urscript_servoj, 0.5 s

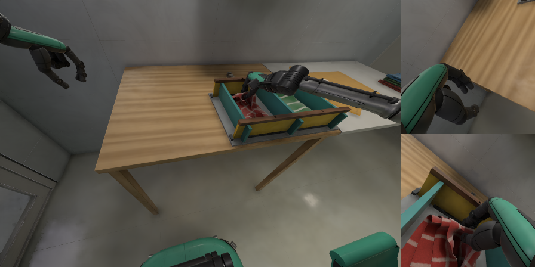R joints 108 75 -99 104 46 -37 53, 660 -351 832, 34 0 -94, 94 0 34, 1, tips 12 36 125, 24 51 126, 6 53 127, -10 43 56, -22 42 51. L joints 125 55 -100 82 105 -60 -9, 656 246 929, 0 0 -100, -82 57 0, 30, tips 15 -24 124, 24 -70 126, 6 -69 125, -10 -40 66, -21 -39 59. Torso joints 125. Base. Head -14 33. Camera 211 -21 1152, 62 -20 -76, -23 -97 7
servoj([1.8837, 1.3098, -1.7248, 1.8079, 0.8063, -0.6411, 0.9172]) # right
rq_move(253) # right
set_thumb([0.012, 0.036, 0.125]) # right
set_index([0.024, 0.051, 0.126]) # right
set_middle([0.006, 0.053, 0.127]) # right
set_ring([-0.010, 0.043, 0.056]) # right
set_little([-0.022, 0.042, 0.051]) # right
servoj([2.1881, 0.9528, -1.7492, 1.4377, 1.8398, -1.0437, -0.1536]) # left
rq_move(174) # left
set_thumb([0.015, -0.024, 0.124]) # left
set_index([0.024, -0.070, 0.126]) # left
set_middle([0.006, -0.069, 0.125]) # left
set_ring([-0.010, -0.040, 0.066]) # left
set_little([-0.021, -0.039, 0.059]) # left
set_torso([0.125])
set_base([0.000, 0.000, 0.0000])
set_head([-0.2404, 0.5801])

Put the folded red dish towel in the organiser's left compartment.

servoj([1.8647, 1.2863, -1.7253, 1.7786, 0.7823, -0.6239, 0.9370]) # right
rq_move(195) # right
set_thumb([0.015, 0.028, 0.124]) # right
set_index([0.024, 0.067, 0.126]) # right
set_middle([0.006, 0.065, 0.125]) # right
set_ring([-0.010, 0.040, 0.065]) # right
set_little([-0.021, 0.040, 0.059]) # right
servoj([2.1875, 0.9522, -1.7491, 1.4364, 1.8407, -1.0438, -0.1545]) # left
rq_move(173) # left
set_middle([0.006, -0.070, 0.125]) # left
set_head([-0.2378, 0.5796])
